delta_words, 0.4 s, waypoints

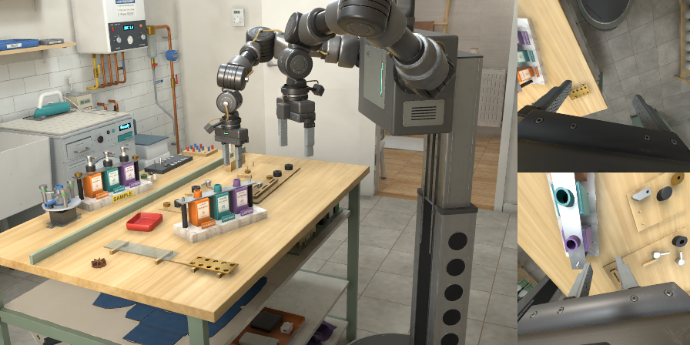R -104 537 1805, 0 100 0, -77 0 64, 42. L 82 374 1386, 0 100 0, 48 0 -88, 110. Base. Camera 709, -1 30 95, 100 3 0

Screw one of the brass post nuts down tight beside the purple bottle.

R right 60 down 45 away 147 ccw 15 L near 1 B500500500
